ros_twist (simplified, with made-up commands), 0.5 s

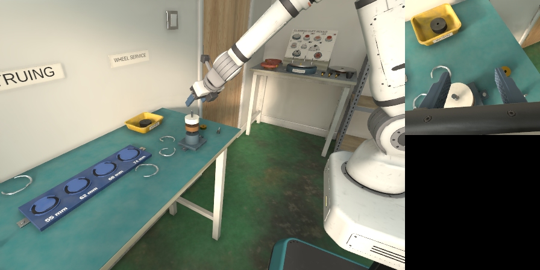R 666 -35 174, 65 -30 -70, -42 -91 0, 63. Base. Camera 295 647 460, 39 -78 -49, -89 -45 1

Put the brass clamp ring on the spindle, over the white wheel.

twist: {linear: {x: 0.005, y: -0.150, z: -0.141}, angular: {x: 0.02, y: 0.06, z: 0.07}}
gripper: {position: 0.054}
cmd_vel: {linear: {x: 0.000, y: 0.000}, angular: {z: 0.000}}
